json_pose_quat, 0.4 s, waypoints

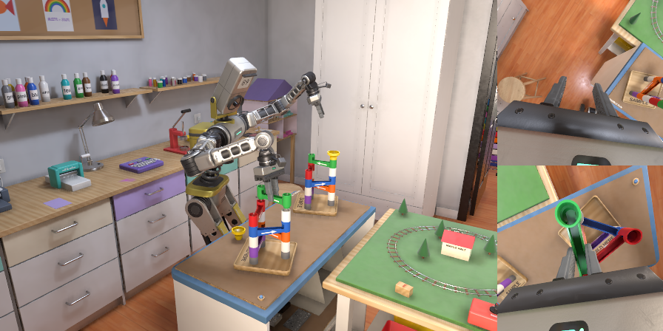R 411 -527 241, 18 -10 -98, -47 -88 0, 19. L 481 338 382, 36 10 -93, 5 -99 -9, 50. Base. Camera 699 -1779 780, -28 91 -31, 96 28 -2
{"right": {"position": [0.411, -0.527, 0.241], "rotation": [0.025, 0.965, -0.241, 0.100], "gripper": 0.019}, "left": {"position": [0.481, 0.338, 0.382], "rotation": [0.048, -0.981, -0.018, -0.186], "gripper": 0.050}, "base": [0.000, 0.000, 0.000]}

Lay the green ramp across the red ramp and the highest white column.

{"right": {"position": [0.409, -0.530, 0.222], "rotation": [0.026, 0.965, -0.240, 0.101], "gripper": 0.009}}
